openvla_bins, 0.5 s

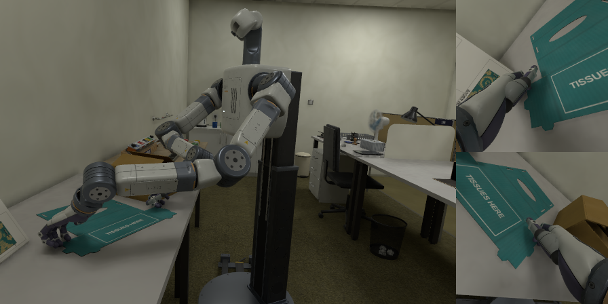R -211 204 1007, -6 98 19, -97 -10 21, 0, tips 64 96 80, 23 80 105, 4 82 112, -13 78 106, -31 68 91. L -389 244 733, -6 98 18, 92 12 -37, 0, tips 64 -96 79, 23 -80 105, 4 -86 113, -13 -79 106, -32 -68 91. Base. Camera 394, 5 -98 -18

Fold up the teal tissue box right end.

135 127 128 128 128 128 0 128 128 128 128 128 128 129 129 127 128 128 128 128 128 128 149 130 122 129 115 126 0 128 128 128 128 128 128 128 130 126 128 128 128 128 128 128 128 128 128
